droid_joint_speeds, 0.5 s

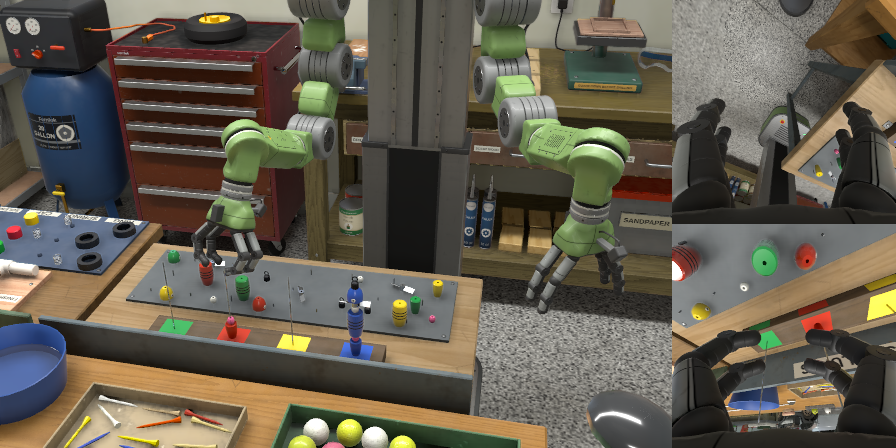R joints 9 -8 31 92 138 114 65, 537 -288 114, 36 -14 -92, 38 93 1, 43, tips 19 -30 130, 18 29 131, -18 29 131, -18 -29 131. L joints 20 5 63 40 127 138 -130, 538 366 162, 0 0 -100, 53 -85 -1, 126, tips 18 74 147, 18 -74 147, -18 -74 147, -18 74 147. Torso joints 825. Base. Camera 1589 222 871, -84 -22 -50, -24 97 -2

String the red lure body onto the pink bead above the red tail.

[0.52, 0.04, 0.17, -0.42, -0.24, 0.63, -0.87, 0.65, 0.000, 0.000, 0.000, 0.000, 0.000, 0.000, 0.000, 0.000, 0.000, 0.000, 0.000, 0.000, 0.00, 0.00, 0.00, 0.00, 0.00, 0.00, 0.00, 0.00, 0.000, 0.000, 0.000, 0.000, 0.000, 0.000, 0.000, 0.000, 0.000, 0.000, 0.000, 0.000, 0.000, 0.000, 0.000, 0.000]
